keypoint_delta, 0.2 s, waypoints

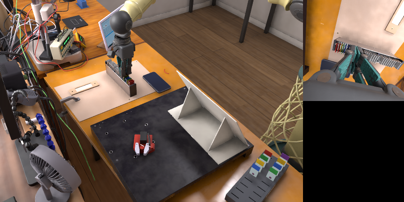R -119 724 999, 0 100 0, -58 0 81, 0. Base. Camera 824, 0 67 74, 100 1 0

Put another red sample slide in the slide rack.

R500500500509501489492501512 B500500500
